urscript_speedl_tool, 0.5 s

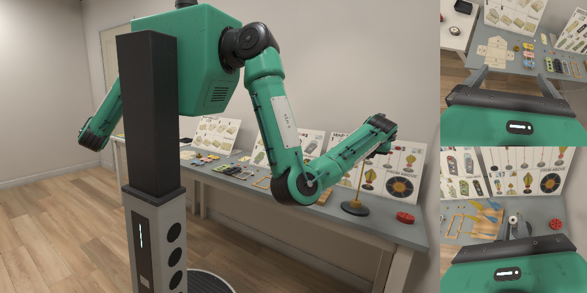R 573 245 819, 33 64 69, 90 1 -44, 17. L -429 197 1347, 60 61 51, 72 -15 -68, 110. Base. Camera 500, 1 26 97, 100 -2 0

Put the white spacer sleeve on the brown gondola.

speedl(in_tool([0.003, -0.005, -0.001, 0.00, 0.00, 0.00]), a=5) # right
rq_move(254) # right
speedl(in_tool([-0.002, -0.006, 0.001, 0.00, 0.00, 0.00]), a=5) # left
rq_move(0) # left
set_base([-0.003, -0.028, 0.003])
